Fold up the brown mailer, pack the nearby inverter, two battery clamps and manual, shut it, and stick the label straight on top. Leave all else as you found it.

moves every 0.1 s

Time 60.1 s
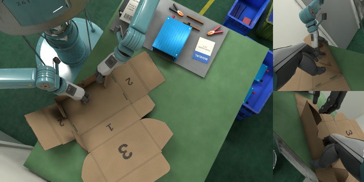C578 R437846319483598504591517463056t515514624i521588625m504582625e351785326 L472825336489599490575514565032t515476624i522428626m504430625e517783422

Rt500499500 L547482490496495503500i500501500
Rt500499500i500498501 L552495490494490505500i499502500
L552505488492487506500
Ri500499501 L548512483490486507500
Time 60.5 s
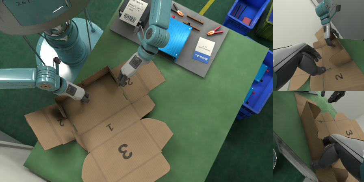C578 R437846319482598504591518463058t515513624i521588625m504583625e351785325 L494823331484596478562527573031t515476624i521430626m504430625e522779427

L545516477490485507500
L541519472490485507500
L539520471490485506500
L539520471490485506500
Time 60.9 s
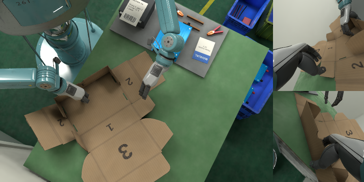C578 R437846319482598504591518463058t515513624i521588625m504583625e351785325 L511831319481590460542544580031t515476624i521430626m504430625e516785424

Rt500499500m500501500 L533517475492488505500
L517510486496493503500
L504504495
hold
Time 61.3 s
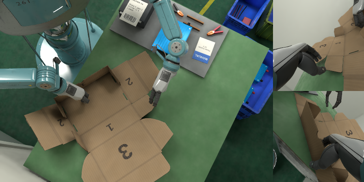C578 R437846319482598504591518463059t515511624i521588625m504584625e351785325 L518834314481586453532550580031t515476624i521430626m504430625e511788417

hold
hold
hold
L500501498
hold
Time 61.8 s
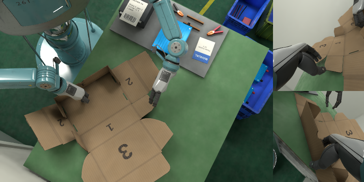C578 R437846319482598504591518463060t516511624i521588625m504584625e351785325 L518834313481587454532550580031t515476624i521430626m504430625e511788417

hold
hold
L503508495t500504500i500496500m500496500
L505516490t500506500i500494500m500494500
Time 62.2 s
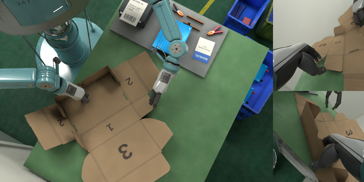C578 R437846319482598504591518463060t516511624i521588625m504584625e351785325 L519836312481587454533550580035t515478624i521428626m504428625e511789416

L505520488
L504519489
L499515488
L492510487t500501500
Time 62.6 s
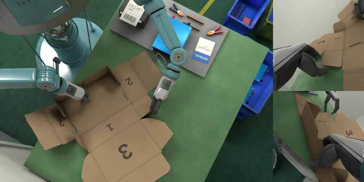C578 R437846319482598504591518463060t516511624i521588625m504584625e351785325 L519843307481586453532550580043t515482624i521424626m504424625e507789406

L487505487
L484499489500500499500
L483485497499502498500
L483472504499505498500
